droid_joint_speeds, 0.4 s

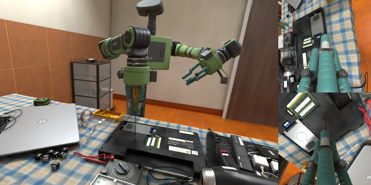R joints 81 38 -64 47 71 -97 -37, 605 -376 142, 6 0 -100, 67 -74 3, 13. L joints 81 3 -64 43 -65 86 94, 540 -96 221, -28 -73 -62, -85 49 -18, 24. Torso joints 648. Camera 1033 -600 340, -85 46 -27, 46 89 6

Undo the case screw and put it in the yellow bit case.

[0.05, 0.04, 0.08, 0.14, -0.04, -0.10, 0.81, 1.00, -0.03, 0.10, 0.00, 0.21, 0.00, -0.05, 0.09, 0.76, 0.002]
